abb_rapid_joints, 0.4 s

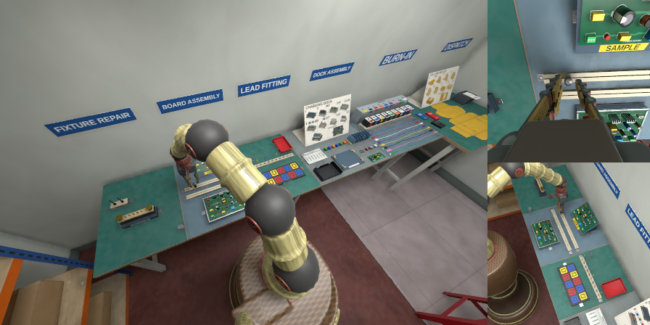R joints -19 34 31 75 0 41 22, 648 206 871, 0 -1 -100, -6 -100 1, 31. Torso joints 261. Base. Camera 47 162 1745, 55 -27 -79, -43 -90 0
MoveAbsJ [-18.5,33.8,30.5,74.7,-0.3,40.9,22.0], vmax, fine, tool0;
g_MoveTo 30.7;
Set_torso [261.2];
Set_base [0.0,0.0,0.0];

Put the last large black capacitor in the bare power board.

MoveAbsJ [-18.5,34.3,30.7,74.4,-0.3,40.5,22.1], vmax, fine, tool0;
